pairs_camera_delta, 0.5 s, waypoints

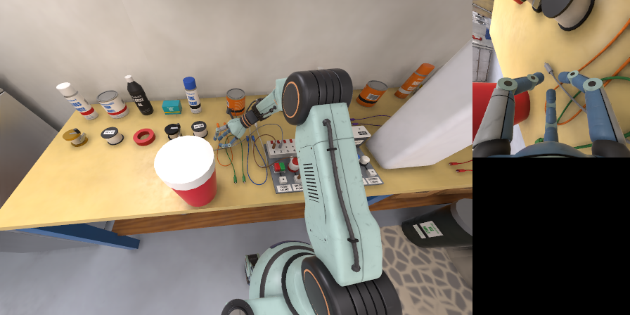R -83 -84 767, -77 46 44, 62 37 70, 28, tips 0 -22 146, 19 11 147, -19 11 147. Base. Head -5 55. Camera 639, 0 -57 -82

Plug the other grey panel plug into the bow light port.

position x=-39 y=+29 z=+10 rotation rx=-0.2 ry=+3.1 rz=+5.5 grip=+1 thumb thumb_x=+0 thumb_y=+0 thumb_z=+0 index index_x=+1 index_y=-1 index_z=+0 middle middle_x=+0 middle_y=+0 middle_z=+0 | base forward=+0 left=+0 turn_left=+0.0
